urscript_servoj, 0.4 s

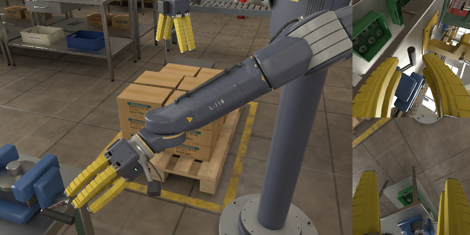R joints 114 39 -104 116 -103 101 -137, 500 -169 1153, 0 0 -100, 0 100 0, 110. L joints 94 10 -136 57 -160 35 -149, 945 134 994, 89 -3 -46, 45 33 83, 44. Camera 1024 606 1474, -48 -70 -53, -82 57 -1
servoj([1.9975, 0.6750, -1.8103, 2.0254, -1.8011, 1.7578, -2.3894]) # right
rq_move(0) # right
servoj([1.6420, 0.1721, -2.3676, 1.0035, -2.7857, 0.6086, -2.5931]) # left
rq_move(154) # left

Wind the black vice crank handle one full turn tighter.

servoj([1.6005, 0.1347, -2.3724, 0.8773, -2.7125, 0.5299, -2.6265]) # left
rq_move(177) # left
